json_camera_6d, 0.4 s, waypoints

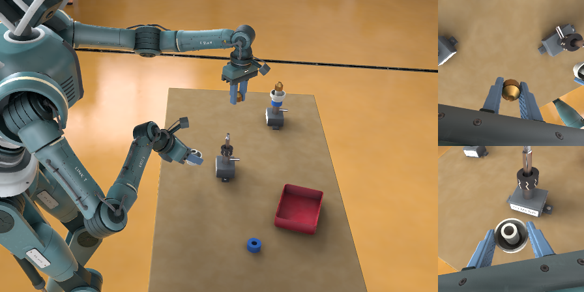R -78 29 1891, 59 30 75, 57 50 -65, 50. L 58 -149 1959, -6 82 57, -74 35 -57, 26. Base. Camera 1997, 6 -82 -57
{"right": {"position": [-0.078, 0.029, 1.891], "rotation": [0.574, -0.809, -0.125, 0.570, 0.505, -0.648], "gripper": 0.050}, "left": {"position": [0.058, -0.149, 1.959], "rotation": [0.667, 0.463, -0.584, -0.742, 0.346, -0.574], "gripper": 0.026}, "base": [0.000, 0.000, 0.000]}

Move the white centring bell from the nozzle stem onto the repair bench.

{"right": {"position": [-0.081, 0.046, 1.902], "rotation": [0.565, -0.818, -0.108, 0.591, 0.493, -0.639], "gripper": 0.047}, "left": {"position": [0.059, -0.149, 1.958], "rotation": [0.663, 0.465, -0.588, -0.746, 0.343, -0.570], "gripper": 0.000}, "base": [0.000, 0.000, 0.000]}
